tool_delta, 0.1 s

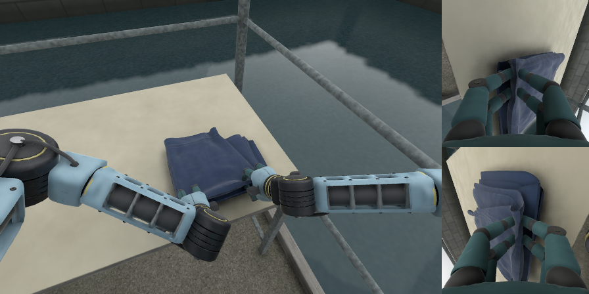R 89 531 338, -27 73 63, 28 68 -67, 3, tips 18 -5 130, 19 14 130, -19 16 129, -19 -5 131. L -83 531 267, -27 72 64, -28 -69 66, 3, tips 18 10 131, 19 -9 130, -19 -10 130, -19 8 131. Base. Head -6 49. Camera 591, 0 75 66, 100 0 0

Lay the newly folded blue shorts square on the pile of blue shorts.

R500501500500500500497t500508494i500481490m500481491r500518487 L500500500500500500497t500488493i500519489m500518491r500482488 B500500500 E499500
